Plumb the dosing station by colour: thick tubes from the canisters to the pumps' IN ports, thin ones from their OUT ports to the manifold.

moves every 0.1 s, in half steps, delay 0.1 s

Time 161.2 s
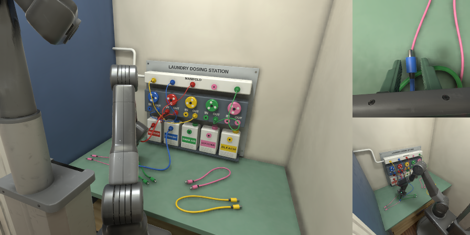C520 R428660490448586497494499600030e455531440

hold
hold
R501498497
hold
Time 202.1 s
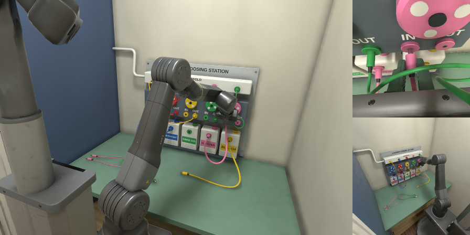C520 R578599511525571566594500465016e499521414

hold
R500498504
hold
hold
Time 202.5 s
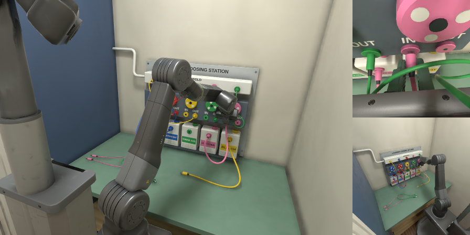C520 R578599511525571566594500465016e500521415

hold
R504498511502500499500
R507500521503500498500
R510500531
R512500534506502499500
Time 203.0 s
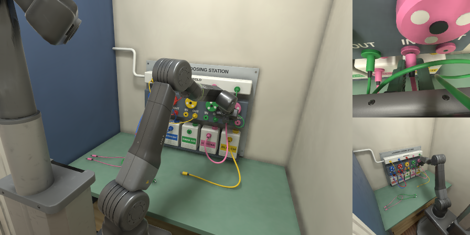C520 R579599512525571566594500465016e501522417

R511500533
R509500529507500496500
R506500515504500495500
R501500502502500499500
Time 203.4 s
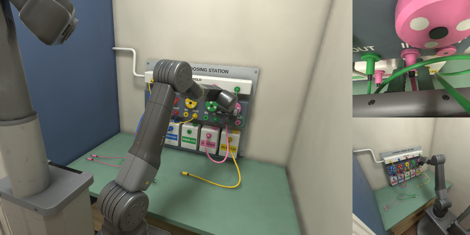C520 R579599513524571566594501465016e501523417

R498500497502500499500
R497500495502500499514
R495500496
hold
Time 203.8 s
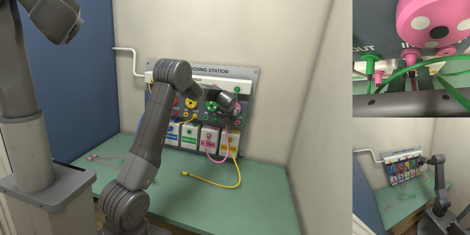C520 R579599513525571566594500465016e500522416

hold
hold
hold
hold
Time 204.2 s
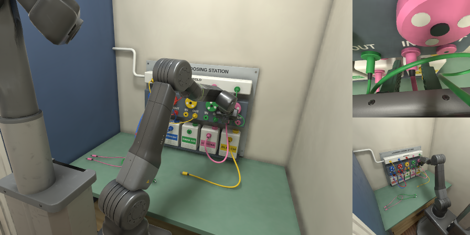C520 R578599512525571566594500465030e500522416

hold
hold
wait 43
R492480482
R485464465
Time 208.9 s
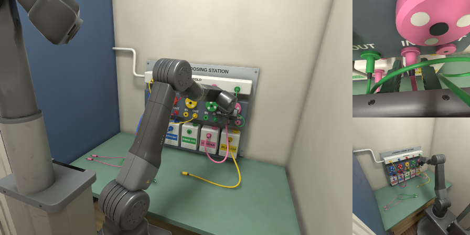C520 R578599512525571566594500465030e499521414

R480454447
R476454440
R473454435
R474458432
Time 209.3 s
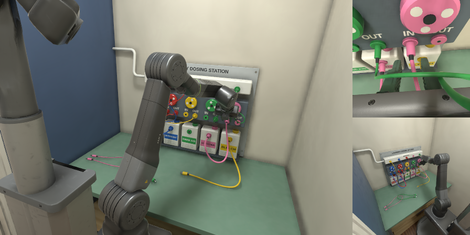C520 R574590501525571566594500465030e492514403

R474460432
R474460432
R474458432
R474458432
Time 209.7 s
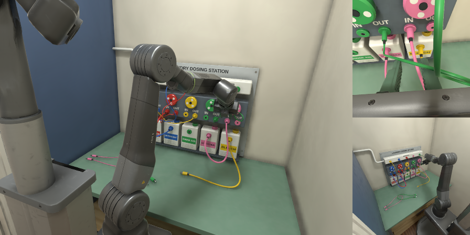C520 R569581486525570566594500465030e483510391

R472460433
R472462433498502501500
R465472437497506502500
R453486444495514503500
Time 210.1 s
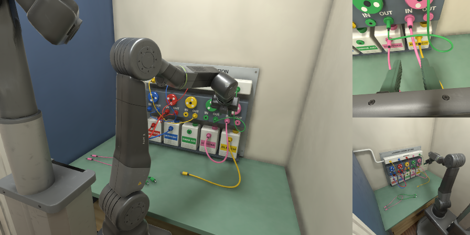C520 R563573471525571566593500464030e473507379

R438510459490524503500
R426534474485534506500
R423548485486538508500
R426550491487538510500
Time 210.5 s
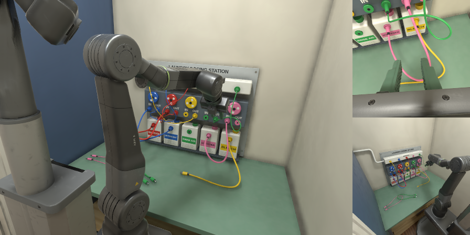C520 R549577463535577553584500446030e464507369

R428552494490540510500
R428556494490542510500
R424558494491544509500
R422560495494548510500
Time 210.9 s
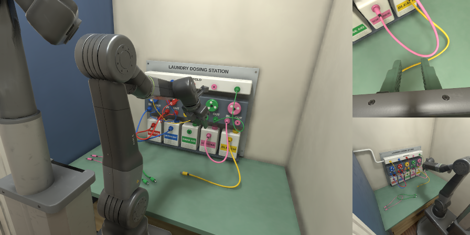C520 R533588462543583535564500423030e465507368

R416566496496554509500
R411570497496558509500
R406572495499560507500
R403576494500562504500
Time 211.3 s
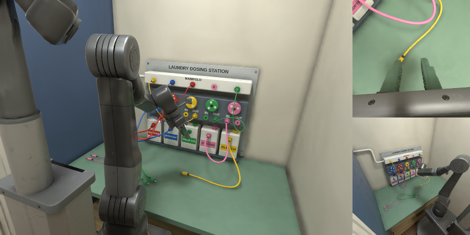C520 R514603461548587513528499404030e467507378

R400578494500564504500
R400578496500564504500
R401580495501564502500
R401582495500564500500
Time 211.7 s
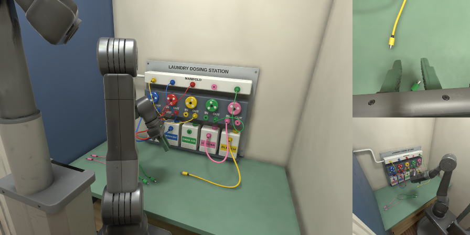C520 R492620460548587491481500402030e461510398

R403584499498564501500
R409588500499564503500
R427596500501556502500
R451596498500542500500
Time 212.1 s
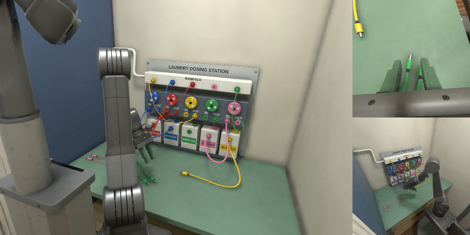C520 R472638460540586470439500421030e451519420

R478578494499524503500
R500552491
R507524492
R504506495
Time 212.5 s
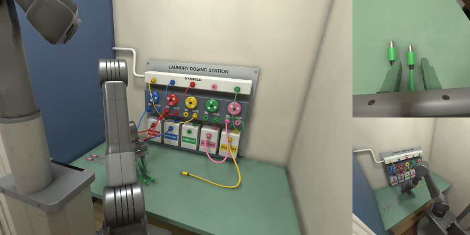C520 R468653459535586463428499431030e448525430

hold
hold
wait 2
R502500499
R503500498
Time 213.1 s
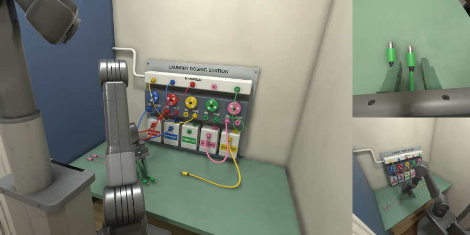C520 R468654458534587464428499430030e448525430

hold
hold
hold
R506510494499500498500
R510522490498502497500
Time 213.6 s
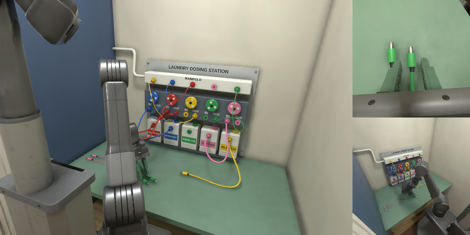C520 R469654458534587464428499430030e448526431

R510530490
R507534492
R505528493
R504518495502500499470
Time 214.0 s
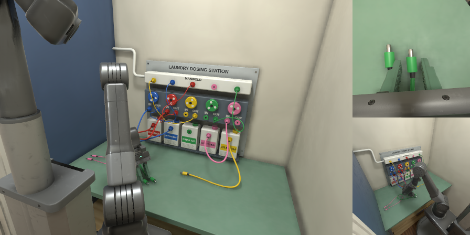C520 R471661457535586462427500431030e447530436

R503508496
hold
hold
hold
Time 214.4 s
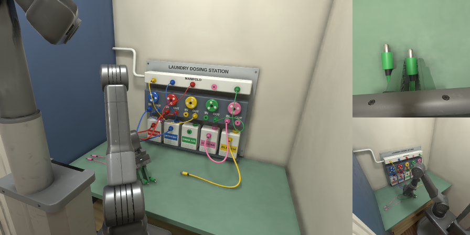C520 R471663456536586463427501431016e446530437

hold
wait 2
R502472499
R502442499500498500500
R506410503501490502500
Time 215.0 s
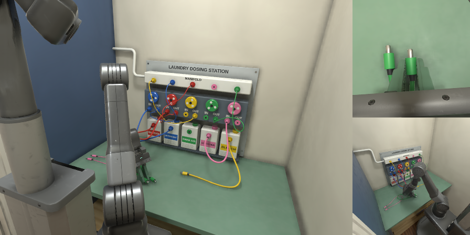C520 R471657456536586463428501431015e448527432

R509386509501480502500
R515374515501470502500
R516372521501464502500
R518372524501462502500
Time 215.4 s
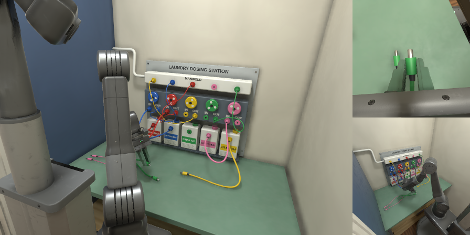C520 R474631460541587472444500417015e454515411

R518374524501460502500
R519374526501458502500
R520374528501458502500
R521374530501458502500
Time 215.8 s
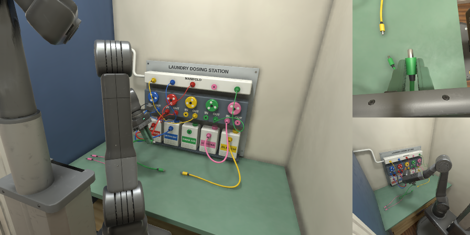C520 R477603466546588487472500404015e460509393

R521374530499458503500
R521374530499456503500
R520376528501456502500
R521376530501454502500
